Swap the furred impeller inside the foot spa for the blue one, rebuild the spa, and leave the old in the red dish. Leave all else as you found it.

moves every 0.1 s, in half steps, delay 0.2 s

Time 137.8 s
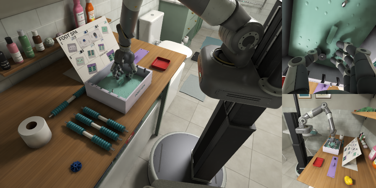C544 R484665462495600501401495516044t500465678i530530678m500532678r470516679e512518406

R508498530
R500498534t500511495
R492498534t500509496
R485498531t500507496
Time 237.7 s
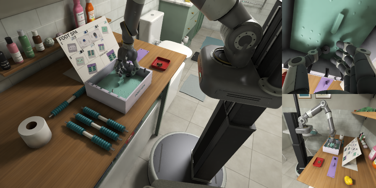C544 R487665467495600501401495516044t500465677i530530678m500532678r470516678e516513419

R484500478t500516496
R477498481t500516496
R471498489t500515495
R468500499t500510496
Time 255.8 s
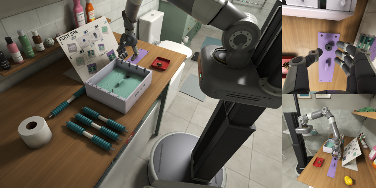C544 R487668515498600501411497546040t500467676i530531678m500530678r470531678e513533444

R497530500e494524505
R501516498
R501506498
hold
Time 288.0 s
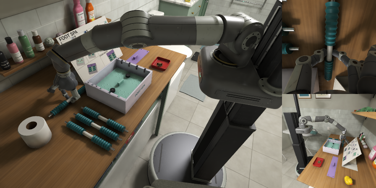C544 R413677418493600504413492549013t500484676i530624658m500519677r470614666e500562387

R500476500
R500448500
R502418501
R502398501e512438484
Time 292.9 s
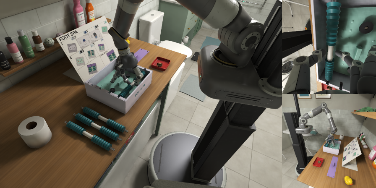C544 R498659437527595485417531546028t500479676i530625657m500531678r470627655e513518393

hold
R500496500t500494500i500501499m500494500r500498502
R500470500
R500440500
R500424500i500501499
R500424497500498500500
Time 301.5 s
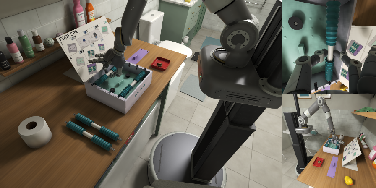C544 R463660457467593518419463546016t500484675i530625657m500523677r470629653e527507439

Rt500498501m500506501
hold
Rt500500501i500503497m500503501
Rm500501501
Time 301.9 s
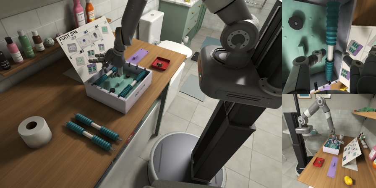C544 R463660457467593518419463546027t500479675i530626656m500529677r470629653e527506439

hold
Ri500503497
hold
Ri500502498
R500498500t500494500i500497503m500496500r500496504
R500486500m500495500
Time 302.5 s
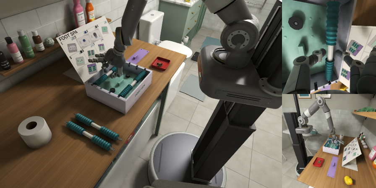C544 R463660457467593518419463546028t500479675i530628654m500531678r470629653e527506439

R501472498
R502466497t500499500m500499500e501474441
R501468498t500504499i500497502m500495498r500498502e493478421
R497472500t500502500i500499501m500497499r500499500e485488405
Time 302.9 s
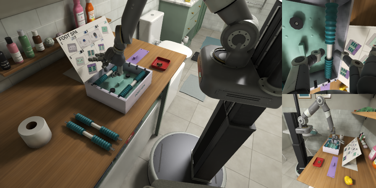C544 R463657458467593518419463546029t500474675i530626656m500526678r470625656e528504435

R497474500t500505499i500497502m500491498r500497503e485494402
R500472500t500497501i500502499m500501502r500501499e492494422
R503472500t500497501m500502502r500504496e500494446
R502476501r500503497e504494461
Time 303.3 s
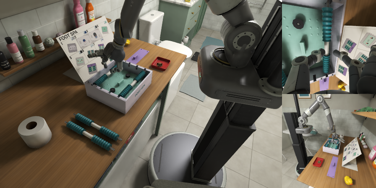C544 R462649457467593517419463546021t500477675i530623659m500521676r470621660e526500413

R500476497501498498500m500502500e507492470
R498472479500488497500e512486469
R497470456498476496500e518482469
R494478426498458493500
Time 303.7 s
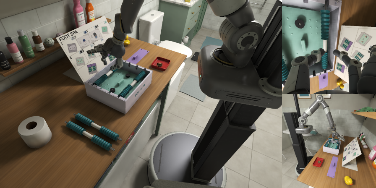C544 R462643456467593517418463544027t500474676i530624657m500524678r470624657e528497406

R492490403498444489500
R490500391499440487500
R489508386499438487500
R488514387499436487500
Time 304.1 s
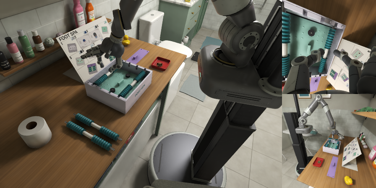C544 R461639441468595506407468519028t500474676i530624657m500524678r470624657e531495402

R490520389502436487500
R489526386504438488500
R488532385504438488500
R489538386505438489500
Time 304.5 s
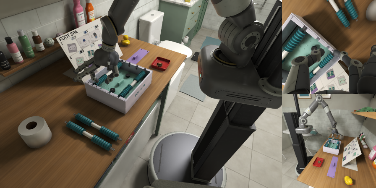C544 R459643413480598493408479466028t500474676i530624657m500524678r470624657e528498393

R490546389506438492500e473544448
R489558396506442492500
R491566407506450495500
R494564436505468496500
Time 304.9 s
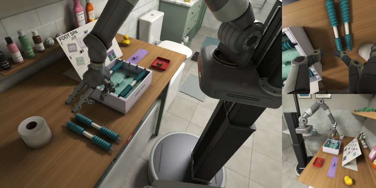C544 R457653387492599491434488426028t500474676i530624657m500525678r470624657e522508381

R498552469503484500500
R500530490499494502500
hold
hold
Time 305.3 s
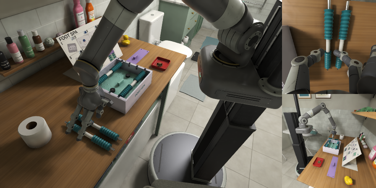C544 R456665375497600494451493413028t500474676i530624657m500525678r470624657e518517376

R500498500500500500500
R500500500
hold
hold
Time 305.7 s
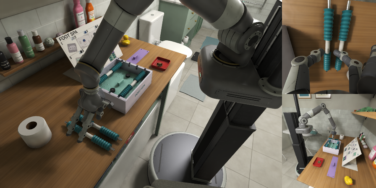C544 R456666375496600493452492413028t500474676i530624657m500525678r470624657e517517377

hold
R500528500
R499554502
R502554501
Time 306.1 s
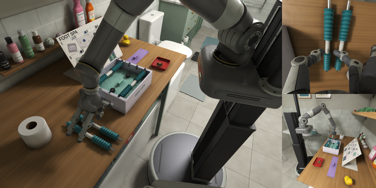C544 R456666375496600493452492413028t500474676i530624657m500525678r470625657e517517377

R500538500
R502518501
hold
R500500500
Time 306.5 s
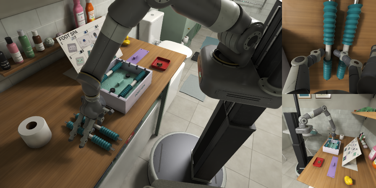C544 R456677375497600493452492413028t500474676i530624657m500525678r470625657e512525378

hold
Rt500508500i500502498m500496501r500502498
Rm500491497
Rt500508500m500491497
Rt500507500m500491497
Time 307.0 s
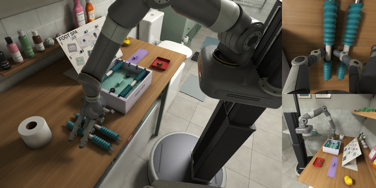C544 R456677375496600493452492413024t500476676i530625656m500523678r470625656e512525378

Rt500507500m500491497
Rt500509499
Rt500511497
Rt500512496
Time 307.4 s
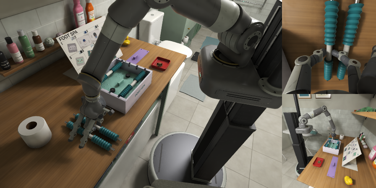C544 R456677375496600493452492413014t500481677i530626655m500518677r470626655e512525378

Rt500512494
Rt500510495
hold
hold
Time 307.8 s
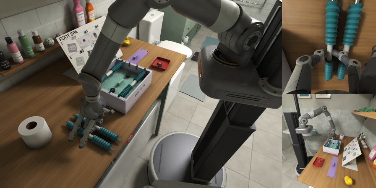C544 R456677375496600493452492413013t500485676i530626655m500521677r470626655e512525378

hold
R500476500
R502450501500502500500e523464492
R505422511500506500500e535444493
